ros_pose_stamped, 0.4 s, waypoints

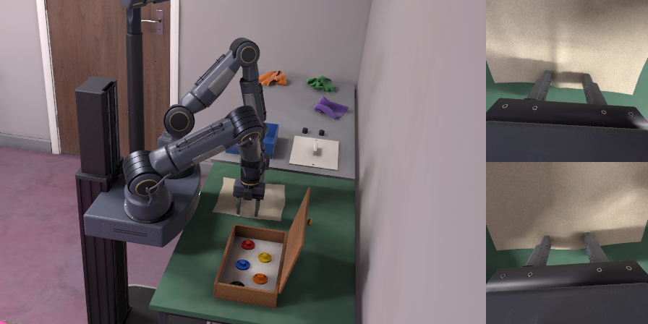R 347 117 793, 0 0 -100, 100 5 0, 55. L 335 338 793, 0 0 -100, -100 -5 0, 53. Base. Camera 559 -1640 1968, -12 87 -48, 98 17 7
right_pose: {position: {x: 0.3467, y: 0.1172, z: 0.7935}, orientation: {x: -0.690, y: -0.724, z: -0.001, w: 0.001}}
right_gripper: {position: 0.0552}
left_pose: {position: {x: 0.3350, y: 0.3381, z: 0.7935}, orientation: {x: -0.725, y: 0.689, z: 0.001, w: 0.002}}
left_gripper: {position: 0.0526}
base: {forward: 0.0000, left: 0.0000, turn_left: 0.000}

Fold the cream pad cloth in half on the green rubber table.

right_pose: {position: {x: 0.3431, y: 0.1166, z: 0.7878}, orientation: {x: -0.690, y: -0.724, z: -0.003, w: 0.003}}
right_gripper: {position: 0.0441}
left_pose: {position: {x: 0.3328, y: 0.3385, z: 0.7907}, orientation: {x: -0.724, y: 0.690, z: 0.001, w: 0.002}}
left_gripper: {position: 0.0429}
base: {forward: 0.0001, left: -0.0001, turn_left: 0.000}
